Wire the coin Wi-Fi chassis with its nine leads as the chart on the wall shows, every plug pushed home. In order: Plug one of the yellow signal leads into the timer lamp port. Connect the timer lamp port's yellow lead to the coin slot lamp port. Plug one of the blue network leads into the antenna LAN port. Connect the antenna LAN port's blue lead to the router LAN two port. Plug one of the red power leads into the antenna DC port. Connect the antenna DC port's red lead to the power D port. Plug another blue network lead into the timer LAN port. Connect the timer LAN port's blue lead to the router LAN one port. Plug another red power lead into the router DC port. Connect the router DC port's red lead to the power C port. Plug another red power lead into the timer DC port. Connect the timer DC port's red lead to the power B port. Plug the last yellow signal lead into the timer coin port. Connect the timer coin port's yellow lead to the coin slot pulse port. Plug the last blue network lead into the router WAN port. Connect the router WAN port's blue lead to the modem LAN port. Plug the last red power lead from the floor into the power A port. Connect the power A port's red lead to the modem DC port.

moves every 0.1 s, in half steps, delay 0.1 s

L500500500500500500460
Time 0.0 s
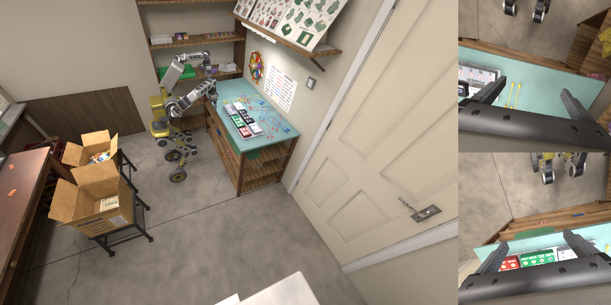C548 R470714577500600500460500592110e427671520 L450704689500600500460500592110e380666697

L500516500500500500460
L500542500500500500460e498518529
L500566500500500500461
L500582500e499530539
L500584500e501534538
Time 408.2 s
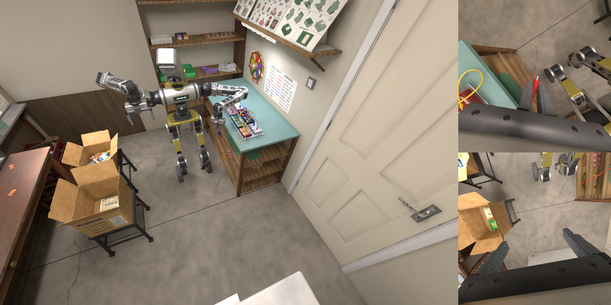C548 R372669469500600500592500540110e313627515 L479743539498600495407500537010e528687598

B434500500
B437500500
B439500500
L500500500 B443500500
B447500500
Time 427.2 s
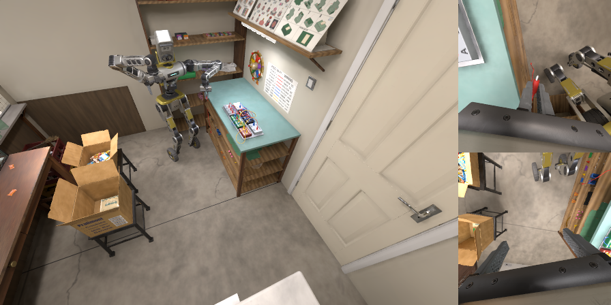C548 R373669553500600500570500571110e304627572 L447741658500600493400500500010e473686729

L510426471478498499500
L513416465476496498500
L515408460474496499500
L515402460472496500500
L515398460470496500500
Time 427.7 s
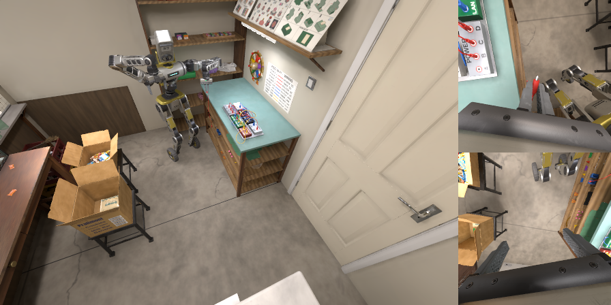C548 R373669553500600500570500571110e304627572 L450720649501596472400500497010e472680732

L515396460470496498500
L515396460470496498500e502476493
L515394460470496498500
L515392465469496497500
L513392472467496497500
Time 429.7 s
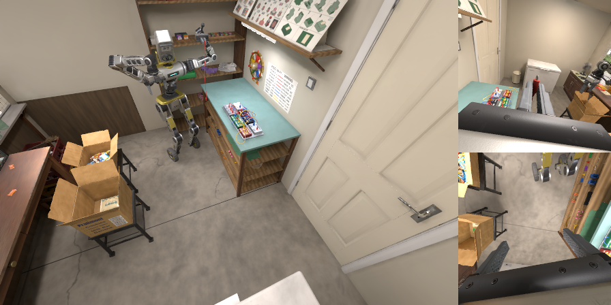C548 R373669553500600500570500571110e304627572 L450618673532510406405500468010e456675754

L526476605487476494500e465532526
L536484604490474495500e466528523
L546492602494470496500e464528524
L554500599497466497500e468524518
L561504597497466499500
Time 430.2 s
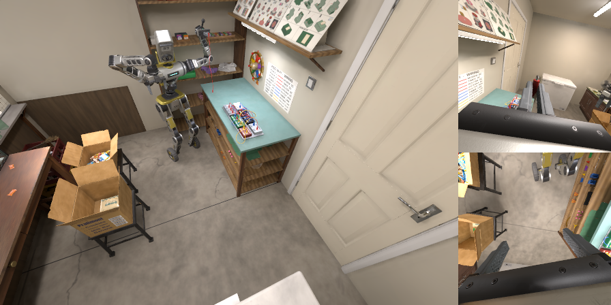C548 R373669553500600500570500571110e304627572 L459612702554497416416500446010e445683762

L565508595497466499500
L569514594500466500500
L570514591500464500500e474518510
L573516588501464502500e478514508
L573518588501464502500e478510508
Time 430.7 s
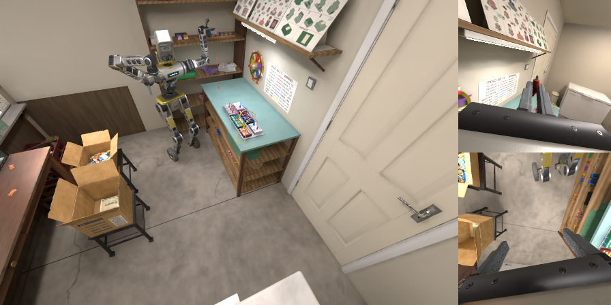C548 R373669553500600500570500571110e304626572 L477615729578496437437500422010e436689766

L573518586503466501500e481508507
L569518581503466501500e484508504
L562516575501468502500e488506502
L554514565501474502500e493502503
L549512557501476502500e494502502
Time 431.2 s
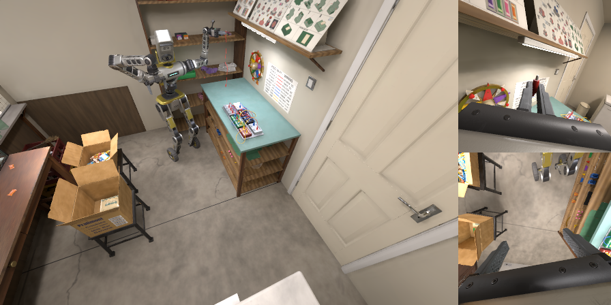C548 R373669553500600500570500571110e304626572 L496620752593498464464500407010e431692768

L543510548500480500500e498500501
L534508541500484500500
L527506533501486502500
L515504518
L504500505500498500500
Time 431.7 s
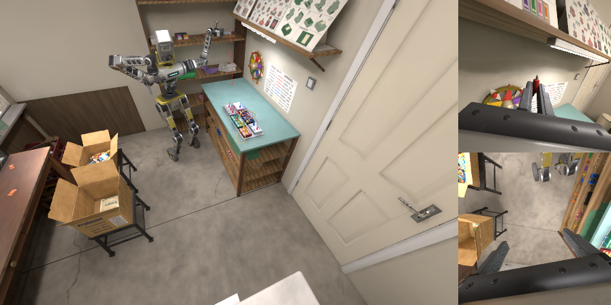C548 R373669553500600500570500571110e304626572 L507623765598500481481500402010e431691768

hold
hold
hold
hold
L501500497
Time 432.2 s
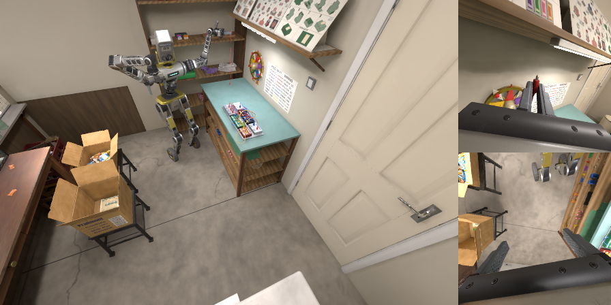C548 R373669553500600500570500571110e304626572 L507623766598500482482500402010e431691768

hold
L501500497
hold
hold
hold
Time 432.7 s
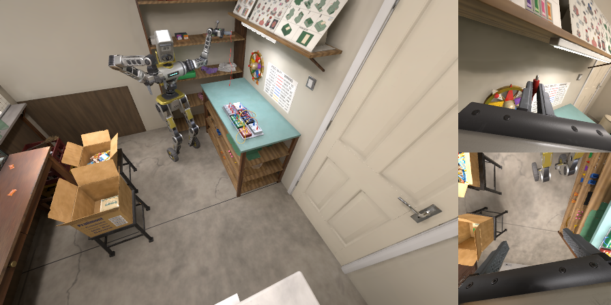C548 R373669553500600500570500571110e304626572 L507623765598500482482500402010e431691768

hold
hold
hold
hold
hold
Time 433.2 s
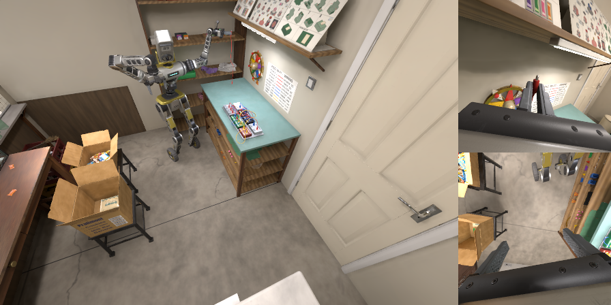C548 R373669553500600500570500571110e304626572 L507623765598500482482500402010e431691768

hold
hold
hold
hold
hold
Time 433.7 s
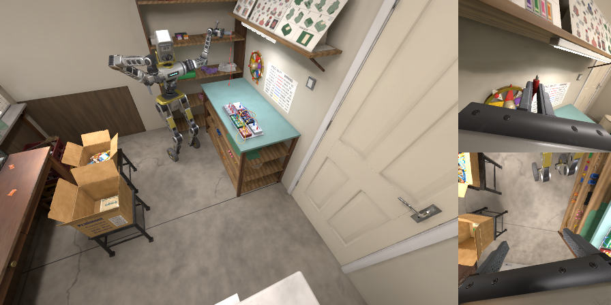C548 R373669553500600500570500571110e304626572 L507623765598500482482500402010e431691768

hold
hold
hold
hold
hold
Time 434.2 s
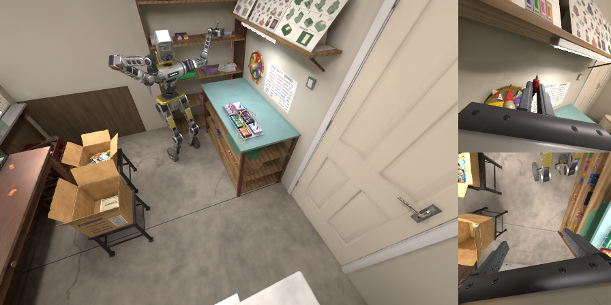C548 R373669553500600500570500571110e304626572 L507623765598500482482500402010e431691768

hold
hold
hold
hold
hold
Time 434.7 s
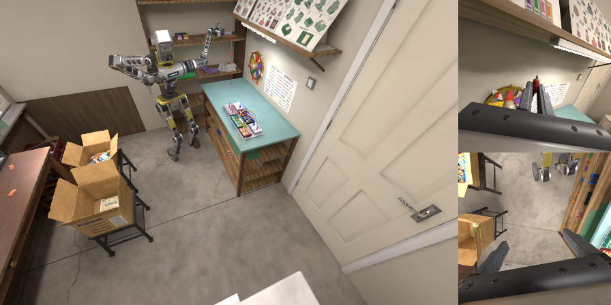C548 R373669553500600500570500571110e304626572 L507623765598500482482500402010e431691768

hold
hold
hold
hold
hold
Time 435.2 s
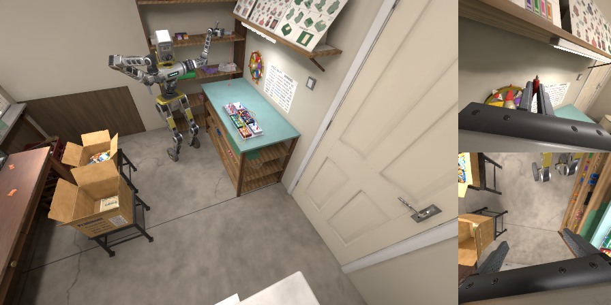C548 R373669553500600500570500571110e304626572 L507623765598500482482500402010e431691768

hold
hold
hold
hold
hold
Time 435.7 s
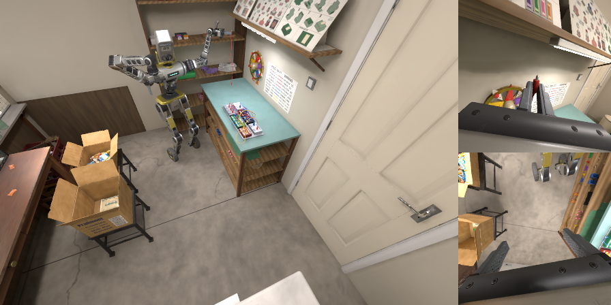C548 R373669553500600500570500571110e304626572 L507623765598500482482500402010e431691768

hold
hold
hold
hold
hold
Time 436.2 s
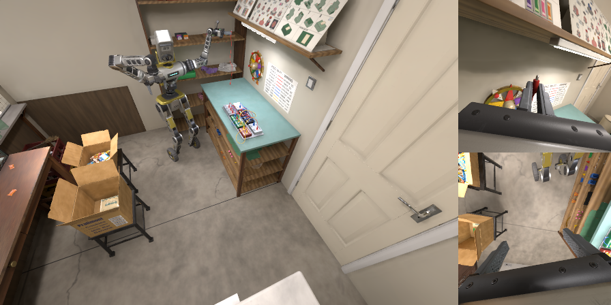C548 R373669553500600500570500571110e304626572 L507623765598500482482500402010e431691768

hold
hold
hold
hold
hold
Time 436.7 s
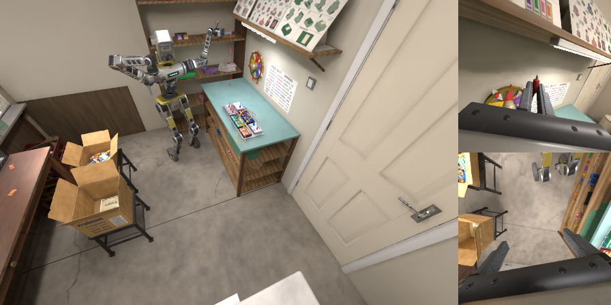C548 R373669553500600500570500571110e304626572 L507623765598500482482500402010e431691768

hold
hold
hold
hold
L498526501500500513500
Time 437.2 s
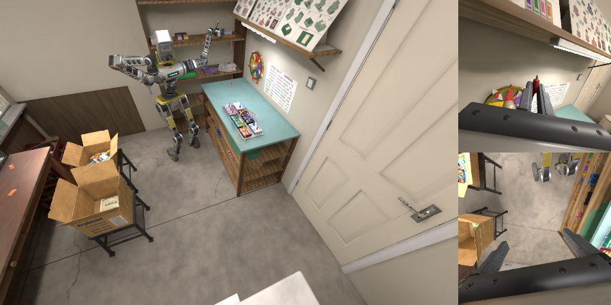C548 R373669553500600500570500571110e304626572 L507623765598500482482500402010e431691768

L498556501503502526500
L498578501506504538500
L498596501509504548500e488488507
L499610496512506555500
L498618494513508559500
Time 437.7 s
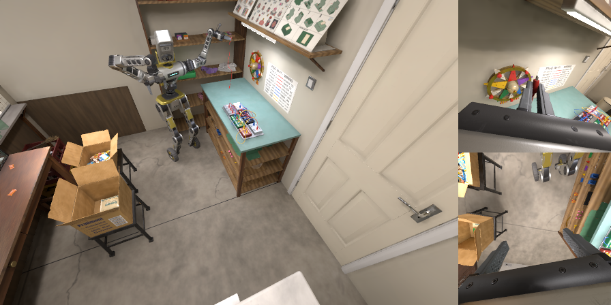C548 R373669553500600500570500571110e304627572 L507639765594527481480500402010e427690770

L498620488515512556500
L497618482512518551500e494494502
L498616473512522545500e502502499
L498612465514526537500e502504499
L497608458514530533500e496508500
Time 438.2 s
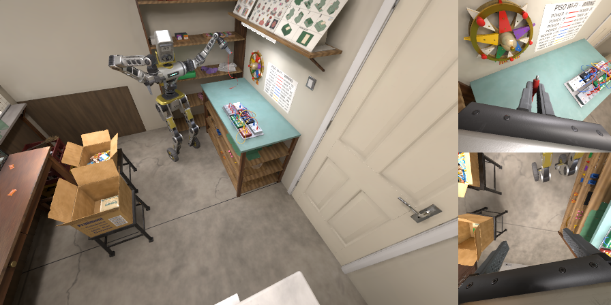C548 R373669553500600500570500571110e304627572 L507672761566571476467500406010e424688771

L498604454514534527500e502502499
L499602451513536523500e504504499
L500600449514536520500e507504497
L501598444515538518500e511504496
L500594442514540514500e519498495
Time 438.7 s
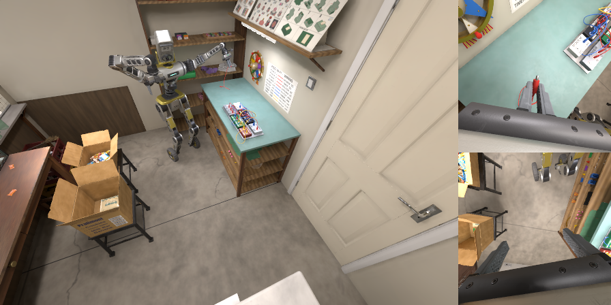C548 R373669553500600500570500571110e304626572 L506702748537589471439500421010e424689770

L500594442513540512500e521498494
L500594442515540512500e527496492
L502592442514540510500e534492489
L502592442514540510500e538486488
L501590440515538507500e545484483
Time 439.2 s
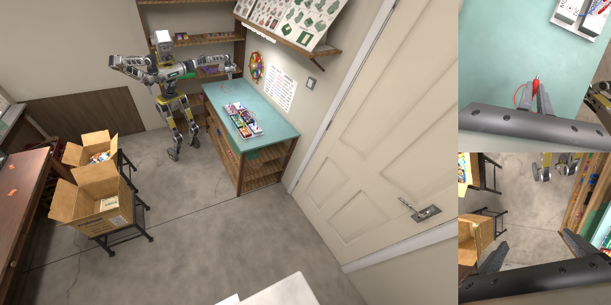C548 R373669553500600500570500571110e304627572 L506728732514596475413500451010e431688768

L503586439515538505500e551488477
L503584435513538501500
L505582432511538502500
L503578435511536502500
L505568438508532499500
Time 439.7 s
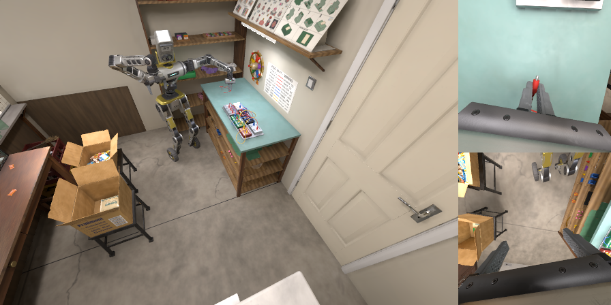C548 R373669553500600500570500571110e304627572 L507753714502599485401500486010e447684761

L503556450506526498500
L503544463506520500500
L502532478
L500522494500504500500
L498512501
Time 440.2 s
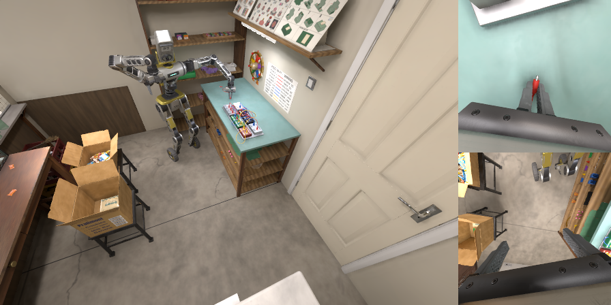C548 R373669553500600500570500571110e304627572 L508767702499600492400500508010e460681749

L500506500499500498518
hold
hold
L500500500
L500498500
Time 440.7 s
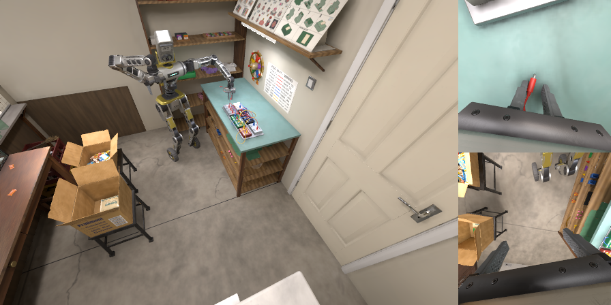C548 R373669553500600500570500571110e304627572 L508769702500600492400501508028e460681749

L500488500
L502476499496500501500
L499464498480500503500
L499458498461500504500
L499470496446500505500
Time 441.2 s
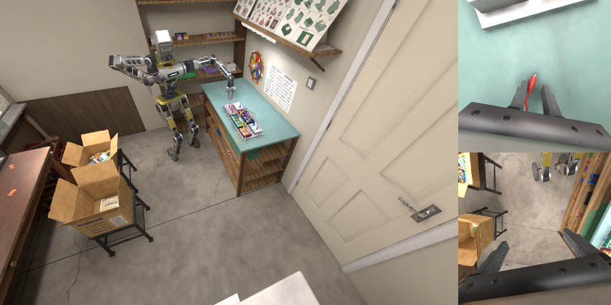C548 R373669553500600500570500571110e304627572 L508765702499599485400500508028e458681752

L499486496438500506500
L500494496438500506500
L500496496444500504500e502500499
L501496497452500503500
L501496497462500501500e519496487
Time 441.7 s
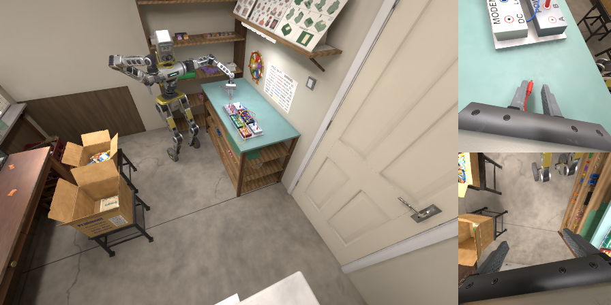C548 R373669553500600500570500571110e304626572 L508760701494577437400499508028e452682757

L501496497477500500500
hold
hold
hold
hold
L501502497510502498500
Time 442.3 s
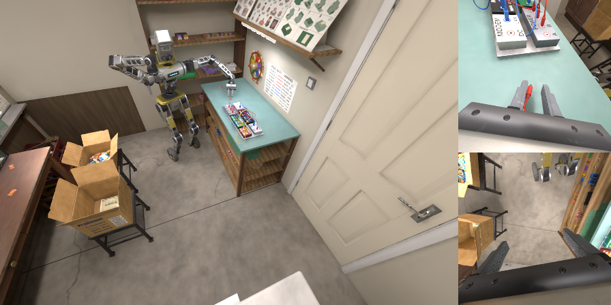C548 R373669553500600500570500571110e304626572 L508760701494564424400500508028e454682755

L503506497523504498500
L504506499526506497500
L504506499525506497500
L503506497525504497500
L503508497526506497500
